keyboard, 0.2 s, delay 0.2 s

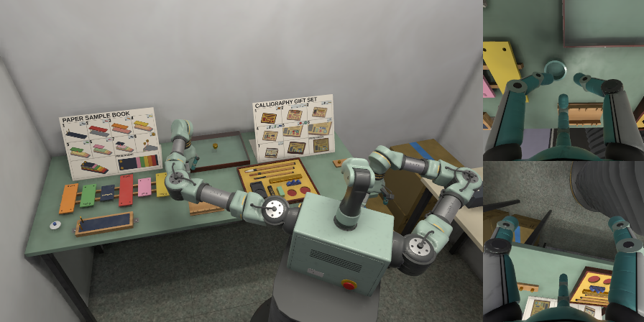R 524 1049 916, 0 100 0, -100 0 5, 142, tips 0 -82 147, 71 41 147, -71 41 147. L -233 1086 1128, 1 100 0, 74 -1 67, 38, tips 0 27 147, 23 -13 146, -23 -14 147. Base. Camera 1159, 1 67 74, 100 -1 0

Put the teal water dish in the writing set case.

L> f5 s1 x1
